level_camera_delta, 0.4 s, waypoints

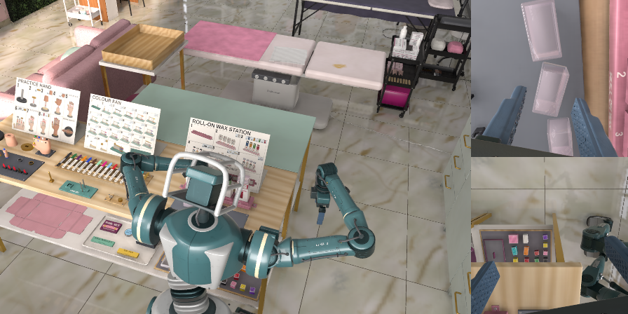R 379 1225 1174, 2 100 0, -9 0 -100, 110. L -106 1409 1396, -1 100 0, 63 0 78, 48. Base. Camera 1466, 2 63 77, 100 -4 0

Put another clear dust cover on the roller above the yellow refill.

R500500500 L501531500500500500474 B500500500
